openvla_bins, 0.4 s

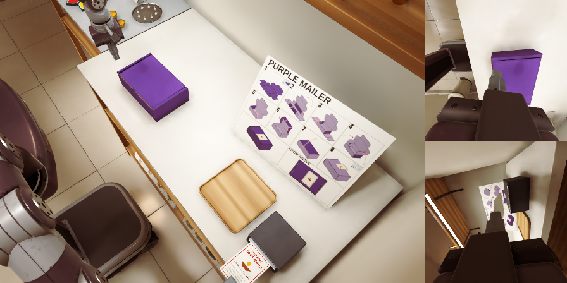R 46 348 719, 78 -54 31, -1 49 87, 0. L -344 -307 1045, 1 50 87, 90 -38 20, 0. Base. Camera 917, -1 -49 -87

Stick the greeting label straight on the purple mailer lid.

105 92 139 125 123 127 0 135 125 128 129 130 127 0 128 128 128
